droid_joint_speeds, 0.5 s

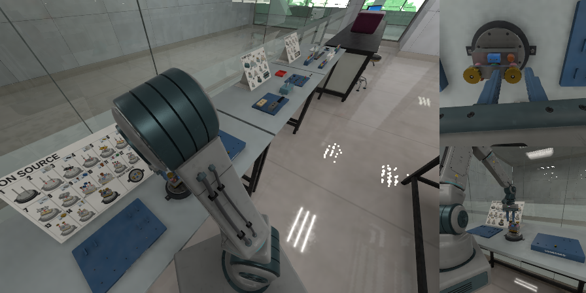R joints -55 20 -36 119 16 45 155, 442 171 141, 1 0 -100, -56 83 -1, 35. Torso joints 535. Base. Camera -1 120 699, 65 -26 -71, -37 -93 0

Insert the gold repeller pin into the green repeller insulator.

[0.18, -0.12, 0.14, -0.04, -0.15, 0.10, -0.76, 0.68, 0.000, 0.000, 0.000, 0.000]
